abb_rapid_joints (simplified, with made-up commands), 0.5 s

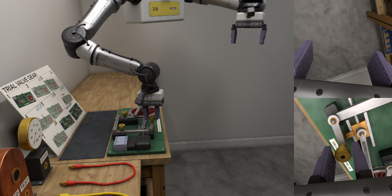R joints 24 55 -56 98 53 -71 -93, 408 -359 83, 0 0 -100, -76 -65 -1, 31. L joints 71 15 -72 82 -107 91 -7, 573 6 344, 2 -15 -99, -94 -35 3, 94. Torso joints 746. Base. Camera 1132 -890 450, -78 55 -31, 59 80 -6
T_ROB_R: MoveAbsJ [24.1,55.1,-55.8,98.1,53.0,-71.4,-92.6], v10, fine, tool0;
T_ROB_R: g_MoveTo 30.8;
T_ROB_L: MoveAbsJ [71.1,15.3,-72.3,82.1,-107.3,91.0,-6.7], v10, fine, tool0;
T_ROB_L: g_MoveTo 94.0;
Set_torso [745.5];
Set_base [0.0,0.0,0.0];

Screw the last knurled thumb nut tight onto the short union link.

T_ROB_R: MoveAbsJ [24.7,55.6,-56.9,98.2,53.5,-70.8,-98.6], v10, fine, tool0;
T_ROB_R: g_MoveTo 0.0;
Set_base [0.0,0.1,0.0];
